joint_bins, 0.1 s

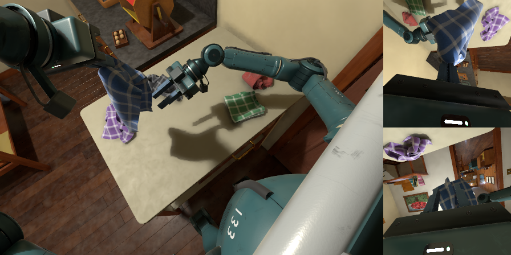R joints 67 34 -62 94 116 -48 -46, 503 26 1047, 6 94 -34, -100 7 0, 37. L joints 108 34 -58 91 99 -97 34, 478 96 1264, 38 -43 -82, 54 82 -19, 3. Torso joints 367. Base. Camera 153 85 1505, 41 -17 -90, -56 -83 -9

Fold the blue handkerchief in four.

127 124 127 125 127 129 128 78 128 128 128 128 128 128 128 12 128 128 128 128
